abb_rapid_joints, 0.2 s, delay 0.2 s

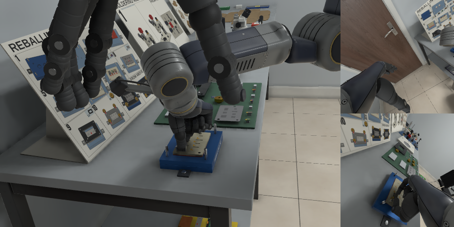R joints -33 30 -4 57 -30 -110 121, 451 -80 31, -1 -4 -100, 0 -100 4, 3, tips 17 33 107, 18 58 108, 6 44 65, -10 42 57, -22 42 52. L joints -36 76 80 135 -48 -107 -85, 363 290 302, 0 0 -100, -100 0 0, 96, tips 15 12 123, 21 -106 124, 4 -106 125, -13 -107 122, -28 -104 102. Torso joints 640. Base. Camera 272 521 390, 30 -86 -41, -95 -29 -9
T_ROB_R: MoveAbsJ [-32.7,30.2,-4.4,56.9,-30.2,-109.6,121.5], vmax, fine, tool0;
T_ROB_R: g_MoveTo 3.2;
T_ROB_R: Set_thumb [17.4,33.1,106.7];
T_ROB_R: Set_index [18.2,58.4,108.2];
T_ROB_R: Set_middle [6.3,44.2,64.6];
T_ROB_R: Set_ring [-10.5,41.5,57.4];
T_ROB_R: Set_little [-21.9,41.6,52.0];
T_ROB_L: MoveAbsJ [-36.4,75.6,80.5,135.2,-47.5,-107.5,-85.2], vmax, fine, tool0;
T_ROB_L: g_MoveTo 96.0;
T_ROB_L: Set_thumb [15.0,12.0,123.1];
T_ROB_L: Set_index [21.1,-105.7,124.2];
T_ROB_L: Set_middle [4.0,-106.2,125.3];
T_ROB_L: Set_ring [-12.5,-106.9,121.5];
T_ROB_L: Set_little [-28.1,-104.4,102.2];
Set_torso [639.8];
Set_base [0.0,0.0,0.0];

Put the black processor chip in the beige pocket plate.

T_ROB_R: MoveAbsJ [-32.5,29.9,-4.3,56.7,-30.0,-108.8,121.6], vmax, fine, tool0;
T_ROB_R: g_MoveTo 0.0;
T_ROB_R: Set_thumb [17.6,37.0,105.0];
T_ROB_R: Set_index [18.6,54.8,106.5];
T_ROB_R: Set_middle [6.3,44.2,64.5];
T_ROB_R: Set_ring [-10.6,41.7,57.3];
T_ROB_R: Set_little [-21.3,40.8,52.6];
Set_base [0.1,0.0,0.0];
